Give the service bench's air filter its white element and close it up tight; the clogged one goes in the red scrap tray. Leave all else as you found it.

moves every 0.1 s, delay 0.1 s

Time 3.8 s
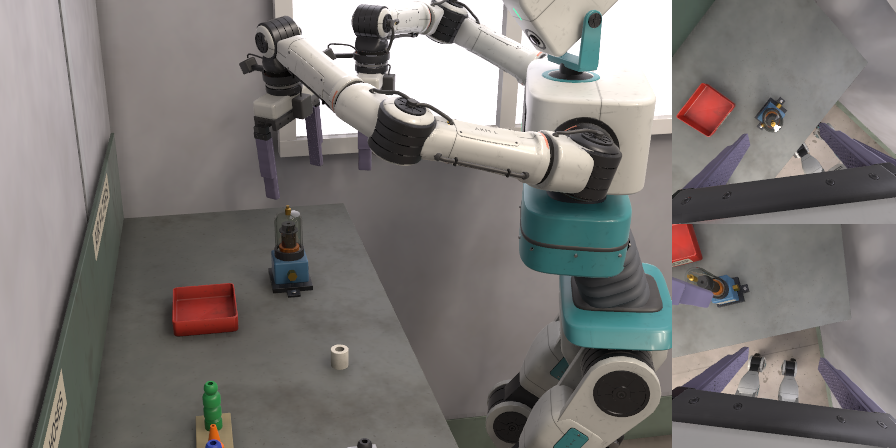C523 R516641660500600500521500598128e558584721 L479637619506599511555487582128e522596558

L493492495492503505500
L496494496495502503500
hold
hold
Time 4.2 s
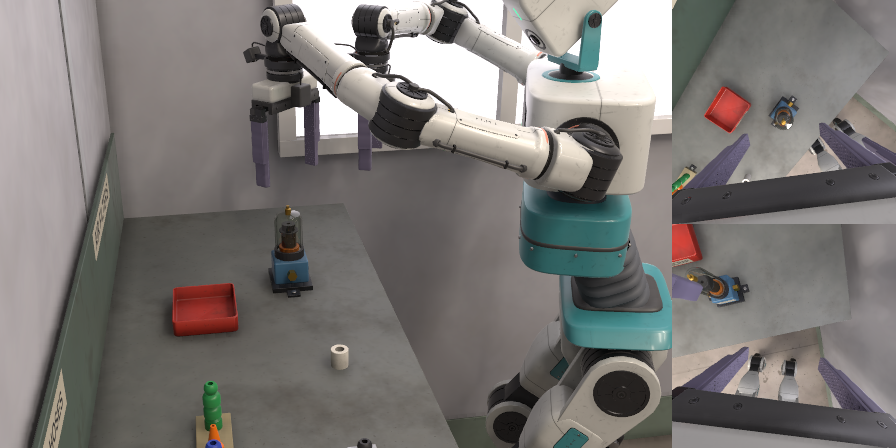C523 R516641660500600500521500598128e558584721 L476634617500600500559500581128e523591563

hold
hold
L499508500500501500460
L499517501500503500460
L498530501500504500460e498512492
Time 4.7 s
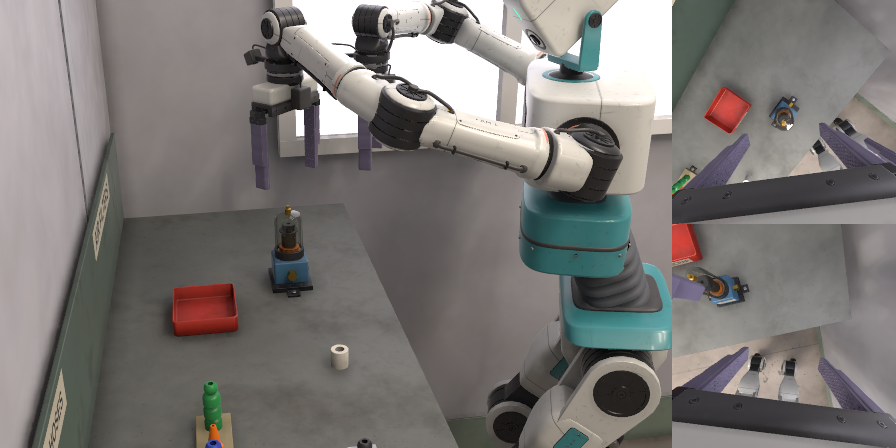C523 R516641660500600500521500598128e558584721 L476636617500600500560500580128e522592563

L498541501500504500500e497516491
L499547501500505500469
L499547501500505500500
L500543500501505500500
